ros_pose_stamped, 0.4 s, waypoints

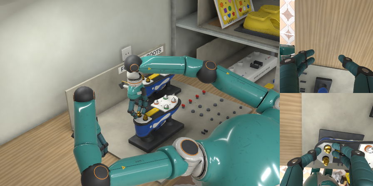R 482 186 171, 2 -5 -100, 45 -89 5, 27, tips 0 -22 145, 12 22 146, -12 22 146. L 349 458 177, 0 -1 -100, 91 41 0, 62, tips 0 40 145, 12 -39 146, -12 -39 147. Base. Camera -741 850 1076, 76 -42 -50, -51 -86 -5
right_pose: {position: {x: 0.4822, y: 0.1860, z: 0.1712}, orientation: {x: 0.973, y: 0.229, z: 0.004, w: 0.025}}
right_gripper: {position: 0.0265}
right_thumb: {thumb_x: 0.0000, thumb_y: -0.0215, thumb_z: 0.1447}
right_index: {index_x: 0.0115, index_y: 0.0223, index_z: 0.1461}
right_middle: {middle_x: -0.0115, middle_y: 0.0219, middle_z: 0.1461}
left_pose: {position: {x: 0.3492, y: 0.4576, z: 0.1770}, orientation: {x: 0.545, y: 0.838, z: -0.003, w: 0.004}}
left_gripper: {position: 0.0623}
left_thumb: {thumb_x: 0.0000, thumb_y: 0.0404, thumb_z: 0.1451}
left_index: {index_x: 0.0115, index_y: -0.0391, index_z: 0.1464}
left_middle: {middle_x: -0.0115, middle_y: -0.0389, middle_z: 0.1466}
base: {forward: 0.0000, left: 0.0000, turn_left: 0.000}

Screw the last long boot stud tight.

right_pose: {position: {x: 0.4826, y: 0.1852, z: 0.1712}, orientation: {x: 0.970, y: 0.242, z: -0.002, w: 0.006}}
right_gripper: {position: 0.0133}
right_thumb: {thumb_x: 0.0000, thumb_y: -0.0122, thumb_z: 0.1424}
right_index: {index_x: 0.0115, index_y: 0.0150, index_z: 0.1449}
right_middle: {middle_x: -0.0115, middle_y: 0.0136, middle_z: 0.1448}
left_gripper: {position: 0.0628}
left_thumb: {thumb_x: 0.0000, thumb_y: 0.0406, thumb_z: 0.1451}
left_index: {index_x: 0.0115, index_y: -0.0394, index_z: 0.1464}
left_middle: {middle_x: -0.0115, middle_y: -0.0393, middle_z: 0.1466}
